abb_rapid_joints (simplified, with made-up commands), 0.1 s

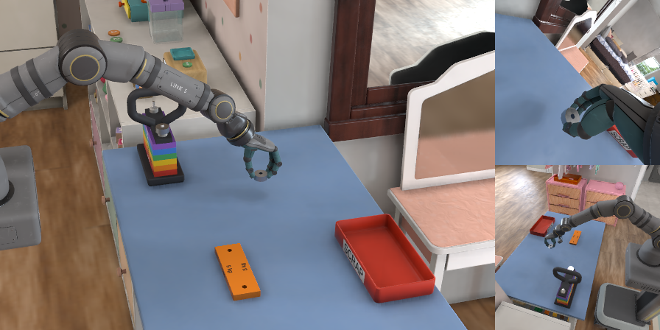R joints 1 56 6 70 -18 19 17, 672 35 94, -1 0 -100, 100 -1 -1, 24, tips 14 21 105, 20 57 106, 6 57 105. Torso joints 554. Base. Camera 202 -1485 1081, 24 82 -52, 96 -27 2
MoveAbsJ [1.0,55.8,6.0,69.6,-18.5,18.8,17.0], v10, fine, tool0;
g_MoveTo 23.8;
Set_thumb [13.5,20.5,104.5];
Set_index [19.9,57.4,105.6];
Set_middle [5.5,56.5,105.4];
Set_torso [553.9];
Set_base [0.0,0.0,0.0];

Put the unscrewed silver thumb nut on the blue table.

MoveAbsJ [0.3,64.2,4.1,65.8,-18.8,13.7,17.8], v400, fine, tool0;
g_MoveTo 8.9;
Set_thumb [14.4,36.3,100.4];
Set_index [19.0,48.3,103.3];
Set_middle [5.3,49.9,103.1];
Set_base [0.0,0.1,0.0];
